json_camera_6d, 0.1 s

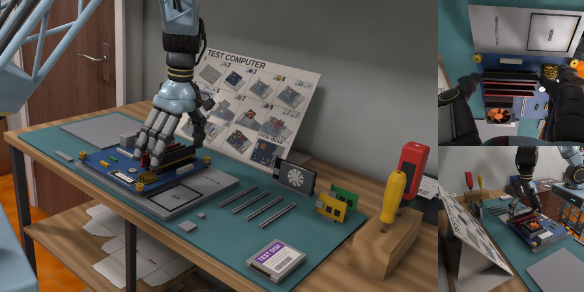R -104 4 1058, -8 92 39, -65 25 -72, 124, tips 0 -76 176, 30 100 175, 0 71 178, -30 100 175. Base. Camera 514, 8 -92 -39
{"arm": {"position": [-0.104, 0.004, 1.058], "rotation": [0.752, 0.317, -0.578, -0.654, 0.247, -0.715], "gripper": 0.124, "thumb": [0.000, -0.076, 0.176], "index": [0.030, 0.100, 0.175], "middle": [0.000, 0.071, 0.178], "ring": [-0.030, 0.100, 0.175]}, "base": [0.000, 0.000, 0.000]}

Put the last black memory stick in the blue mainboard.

{"arm": {"position": [-0.105, 0.014, 1.062], "rotation": [0.752, 0.317, -0.578, -0.654, 0.248, -0.715], "gripper": 0.109, "thumb": [0.000, -0.042, 0.177], "index": [0.030, 0.099, 0.175], "middle": [0.000, 0.018, 0.173], "ring": [-0.030, 0.099, 0.175]}, "base": [0.000, 0.000, 0.000]}
